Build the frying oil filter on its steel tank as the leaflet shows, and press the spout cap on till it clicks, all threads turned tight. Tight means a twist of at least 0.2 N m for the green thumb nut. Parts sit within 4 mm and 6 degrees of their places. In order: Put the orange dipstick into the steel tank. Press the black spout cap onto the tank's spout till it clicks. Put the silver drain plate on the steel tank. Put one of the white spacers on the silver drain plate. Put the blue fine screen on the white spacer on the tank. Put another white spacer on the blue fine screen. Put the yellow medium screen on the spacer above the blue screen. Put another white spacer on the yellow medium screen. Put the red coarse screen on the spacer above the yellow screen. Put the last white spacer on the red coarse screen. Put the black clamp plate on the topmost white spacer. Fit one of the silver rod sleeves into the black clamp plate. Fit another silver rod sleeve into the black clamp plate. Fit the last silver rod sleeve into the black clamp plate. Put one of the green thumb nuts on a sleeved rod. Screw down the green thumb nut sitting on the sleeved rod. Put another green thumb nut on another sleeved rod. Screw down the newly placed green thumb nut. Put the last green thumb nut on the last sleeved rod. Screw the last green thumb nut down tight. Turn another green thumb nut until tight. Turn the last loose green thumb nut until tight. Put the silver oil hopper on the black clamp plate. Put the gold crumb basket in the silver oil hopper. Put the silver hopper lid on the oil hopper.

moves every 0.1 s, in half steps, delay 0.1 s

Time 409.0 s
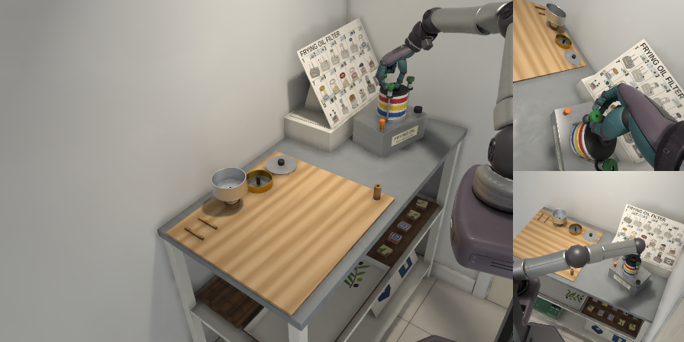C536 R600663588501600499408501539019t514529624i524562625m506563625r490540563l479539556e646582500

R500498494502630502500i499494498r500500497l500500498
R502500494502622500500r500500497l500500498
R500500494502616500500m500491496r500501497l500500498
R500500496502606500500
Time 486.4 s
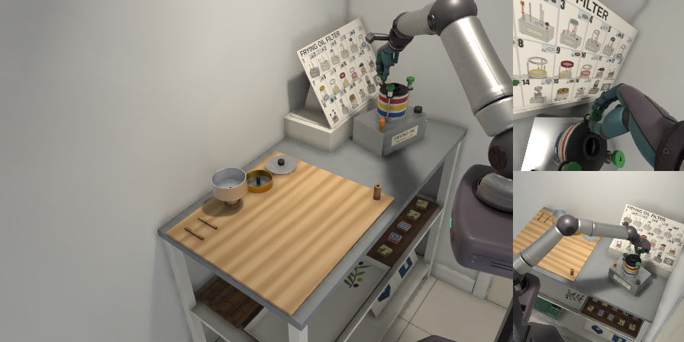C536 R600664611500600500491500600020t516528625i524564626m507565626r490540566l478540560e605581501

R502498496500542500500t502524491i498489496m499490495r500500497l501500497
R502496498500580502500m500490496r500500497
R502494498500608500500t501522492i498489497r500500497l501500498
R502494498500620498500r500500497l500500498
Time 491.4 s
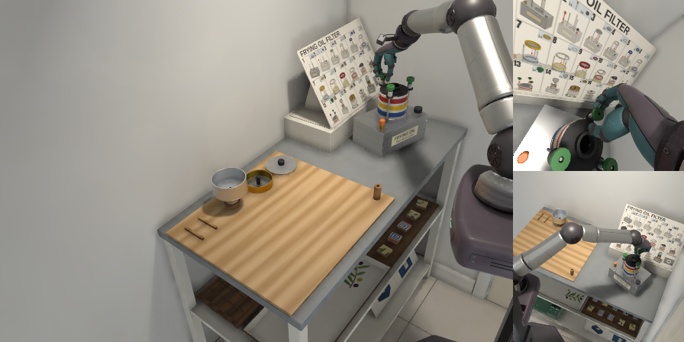C536 R599664610501600498454502589030t515525624i524570625m506570625r490541566l479539560e619583504

R508494497502434506500t500504500
R508496497500482504500
R504498496498544502500i500498499m500498499
R502498496498588500500t500507498i499495499m500495499r500500498l500501498e445418460
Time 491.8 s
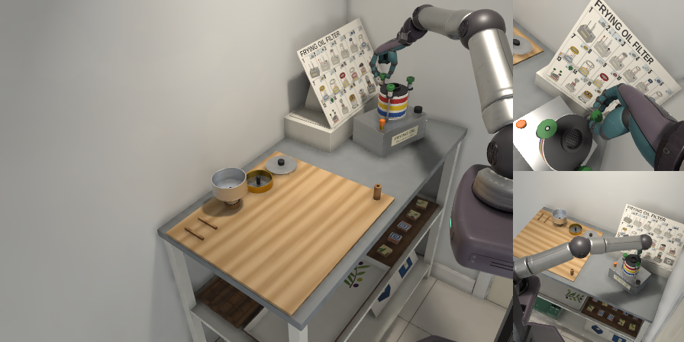C536 R600663611500600500420500560025t515529624i524570625m506570625r490541566l479539560e629595510

R502498494500614500500t501513496i499492499m500493498r500500497l501500497
R504498496500622500500t502514496i499493499m500493498r500500497l501500497
R506498498502624500500t504514496i499493498m500491497r500500497l501500497
R506498498502624498500r500500497
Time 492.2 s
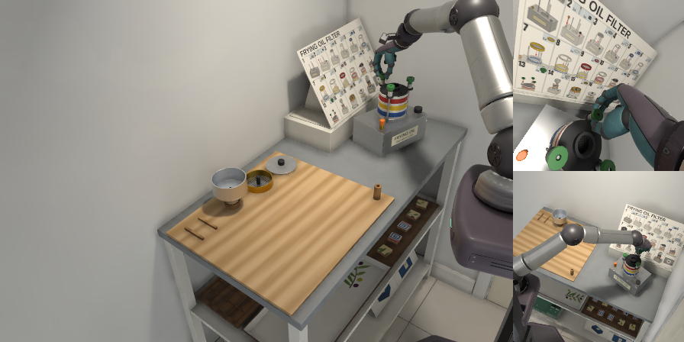C536 R599664610500600498466502594019t513532623i523566625m506568625r490540563l479539557e616582503

R506496498502624498500t504512496m499490497r500500497l500500498
R506494498502626496500i499492498r500501497l500500498
R506494498502624496500t502512496l500501498
R506494498500616496500m500493497r500501497l500501498
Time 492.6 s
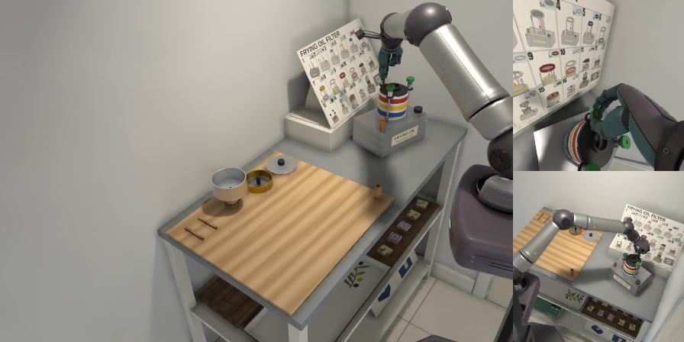C536 R599664610498600499537502593019t515533623i524567625m506566625r490540560l479539554e589587499

R506494496500604496500t501510497i499494498m500495498r500500498
R506496494500572496500t501504499i500499500m500499500r500500501l500499500
R506496494500540496500t501500500i500502500m500501500l500499501
Rt502498499i500505500m500504500
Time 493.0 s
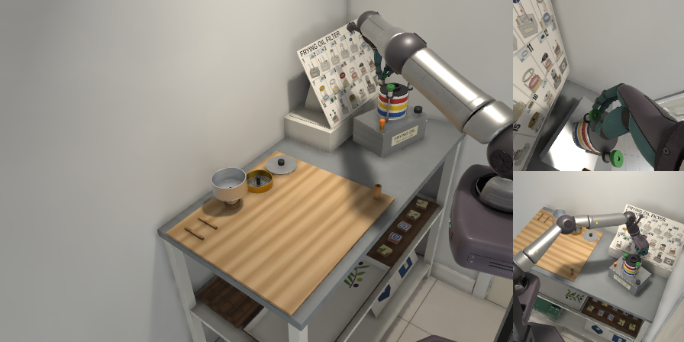C536 R600664611499600500584501555020t514530624i524565625m506565624r490541558l478540552e584604504

Rt502499499m500503500
Ri500501500
Rt500501500i500498500
Rt500502500
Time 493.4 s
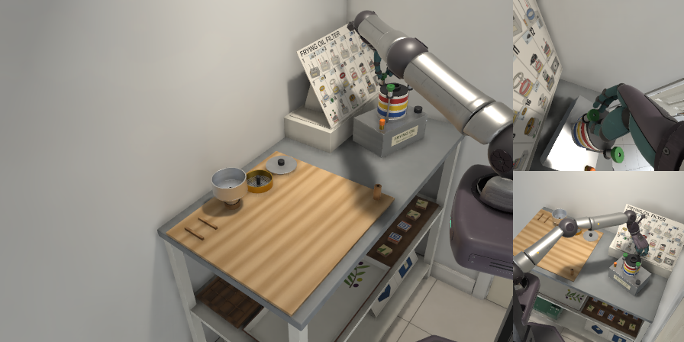C536 R600663610500600500587500549026t515527623i524570625m506568624r490541559l478539553e585607506

Ri500499500
R500498496500492502500
R500498498500478502500
R500498498500466500500t501502500
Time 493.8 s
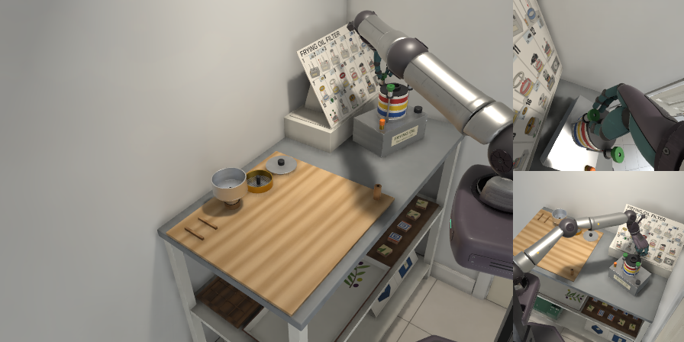C536 R600664610500600499587500550025t515528623i524568625m506568624r490541559l478539553e585607506

R500498498502460500500
R500496498502458500500
R500498498502458500500
R500498498500442500500
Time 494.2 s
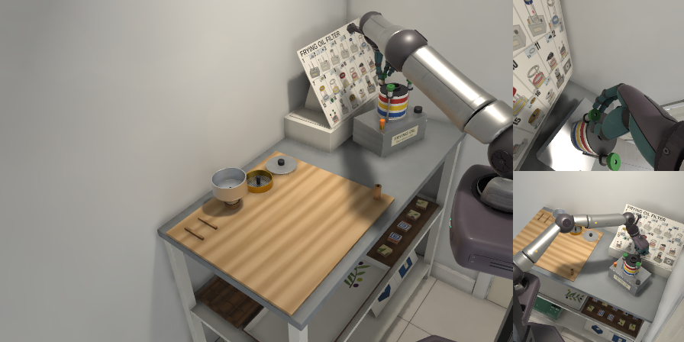C536 R600663611500600499574501567024t516529624i524568625m506568624r490541559l478539553e582599502

R502498498500418500500
R504498498500396502500t499497501i499498501m500497501r500499507l501500506
R502498496500386502500
R500496496502394502500i500499501m500496501
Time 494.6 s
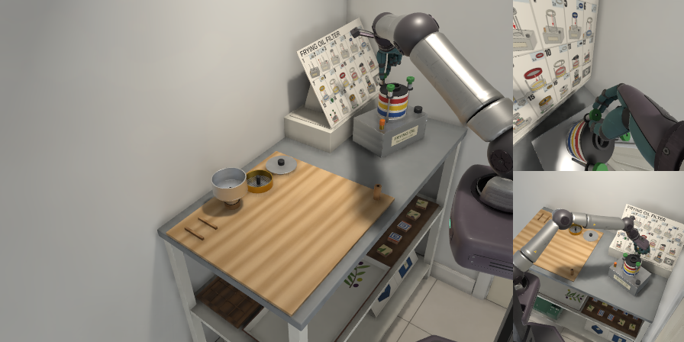C536 R600664611500600498538502592024t516528624i524568625m506567625r490541561l478539555e588588499

R498492498504430502500i500501500m500498500
R496492498504466502500t500508498i500495498m500497498
R496494496t501517495i499491497m500494497r500500497l500500498
R500498496500512500500t502522493i498488497m500490496
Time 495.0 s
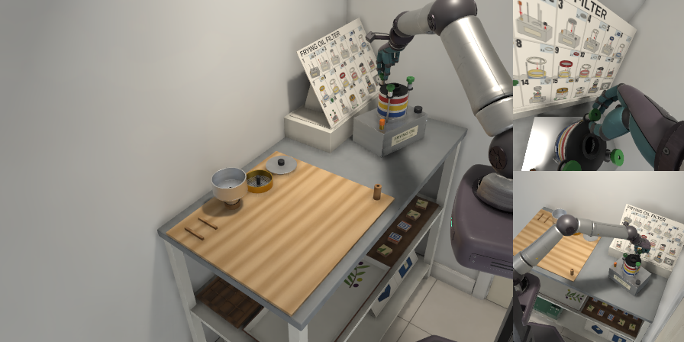C536 R600663611500600499492501600023t515528624i524567625m506565625r490540566l479539559e605581501

R502500496500550502500m500490496r500500497l501500497
R502498496498586500500t502520493m500489495r500500497
R502498496500612500500r500500497l501501498
R502496498500622498500t504520493r500500497l500500498
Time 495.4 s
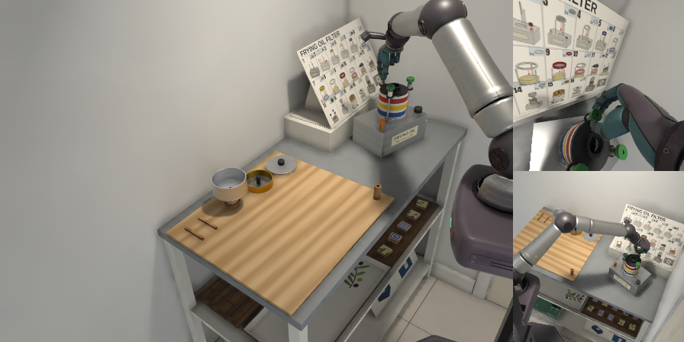C536 R599664611499600499514501599018t514531623i523564625m506565625r490540562l479539556e596583500

R504496496502618496500t505519493m499487495r500500497l500500498
R504496496500608496500
R504496494500584496500t503510497i499496499m499493498r500500499
R506498494500552498500t500501500i500501500m501500500r500500501l500500501
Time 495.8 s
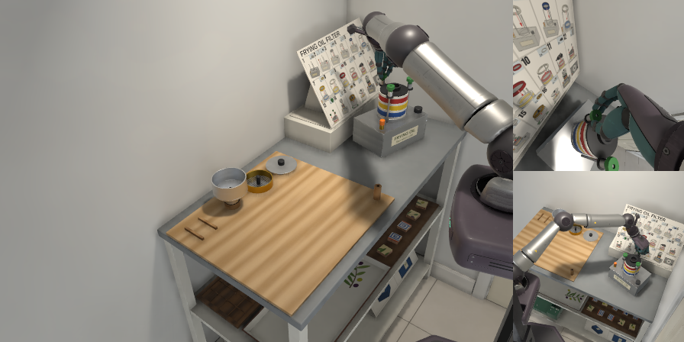C536 R599664611499600499573501568018t512531623i524563625m506565625r490540559l479540554e582600502

Rt501498500i500503500m501502500
R504498494500508500500t501497500i500505500m500504500r500500501
hold
Rm500502500
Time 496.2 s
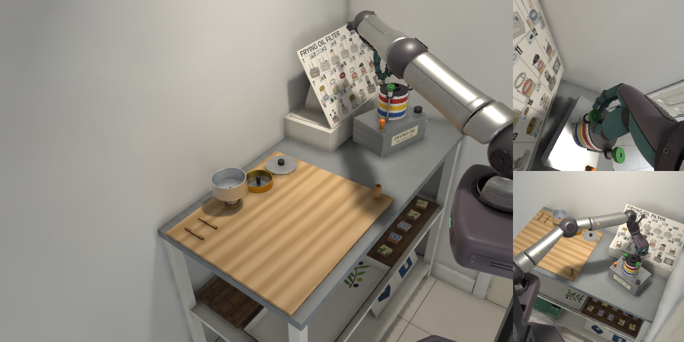C536 R600664611500600500587500549024t512528624i524567625m507568625r491540560l479540554e585607506

Rt501498500r500500501l500500501
Rt502497501r500500503l500500502
Ri500501500r500501503l500499504
R502496496r499501503
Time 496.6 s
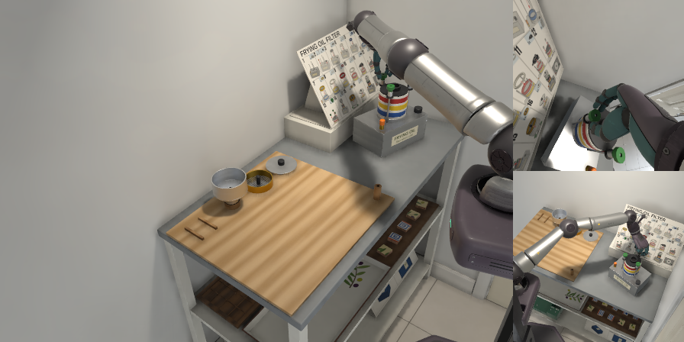C536 R600664611500600499587500549029t514525624i524569625m507570625r491540562l479540556e586608506

Rt501499500m499500500r500500502l500500502
Rr500500502l500500501
R500498496500496500500r500500502
R502498498500468502500
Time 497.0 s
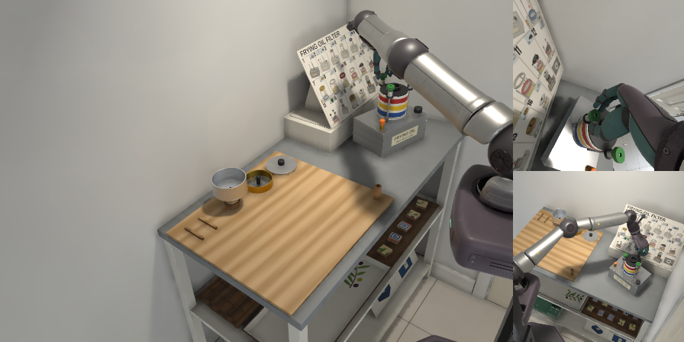C536 R600663611500600499587500550030t515524624i524570625m506570625r490540565l478539559e585607506

R502498498500438502500
R502496496500412500500
R502498494502396500500
R502500494502386500500
